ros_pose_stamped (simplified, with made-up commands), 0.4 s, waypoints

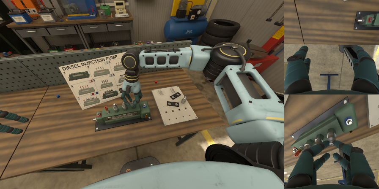R 410 -23 181, -22 12 -97, -48 -87 0, 9, tips 18 -12 132, 19 13 131, -19 11 131, -19 -12 131. L 316 398 306, 0 0 -100, 0 -100 0, 112, tips 19 66 131, 19 -66 131, -19 -66 131, -19 66 131. Base. Head -13 52. Camera 127 -14 596, 60 -14 -78, -22 -98 0
right_pose: {position: {x: 0.4102, y: -0.0228, z: 0.1807}, orientation: {x: -0.960, y: 0.248, z: 0.123, w: 0.030}}
right_gripper: {position: 0.0089}
right_thumb: {thumb_x: 0.0184, thumb_y: -0.0121, thumb_z: 0.1317}
right_index: {index_x: 0.0186, index_y: 0.0131, index_z: 0.1311}
right_middle: {middle_x: -0.0186, middle_y: 0.0111, middle_z: 0.1310}
right_ring: {ring_x: -0.0186, ring_y: -0.0122, ring_z: 0.1306}
left_pose: {position: {x: 0.3157, y: 0.3984, z: 0.3056}, orientation: {x: -1.000, y: 0.000, z: 0.001, w: 0.000}}
left_gripper: {position: 0.1117}
left_thumb: {thumb_x: 0.0186, thumb_y: 0.0661, thumb_z: 0.1310}
left_index: {index_x: 0.0186, index_y: -0.0661, index_z: 0.1310}
left_middle: {middle_x: -0.0186, middle_y: -0.0661, middle_z: 0.1310}
left_ring: {ring_x: -0.0186, ring_y: 0.0661, ring_z: 0.1310}
base: {forward: 0.0000, left: 0.0000, turn_left: 0.000}
head: {pan: -0.221, tilt: 0.900}

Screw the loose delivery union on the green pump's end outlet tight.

right_pose: {position: {x: 0.4098, y: -0.0235, z: 0.1803}, orientation: {x: -0.961, y: 0.248, z: 0.122, w: 0.030}}
right_gripper: {position: 0.0000}
right_thumb: {thumb_x: 0.0184, thumb_y: 0.0083, thumb_z: 0.1200}
right_index: {index_x: 0.0186, index_y: -0.0154, index_z: 0.1146}
right_middle: {middle_x: -0.0186, middle_y: -0.0165, middle_z: 0.1143}
right_ring: {ring_x: -0.0186, ring_y: 0.0148, ring_z: 0.1154}
left_pose: {position: {x: 0.3155, y: 0.3981, z: 0.3057}, orientation: {x: -1.000, y: 0.000, z: 0.001, w: 0.000}}
